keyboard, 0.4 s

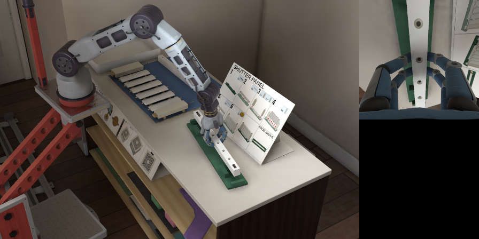R 148 1333 1696, 15 99 5, 93 -16 35, 21, tips 19 -18 145, 18 19 146, -18 19 146, -18 -18 145. Base. Camera 1404, 0 58 81, 100 0 0

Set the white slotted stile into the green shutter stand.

> a2 f11 x15
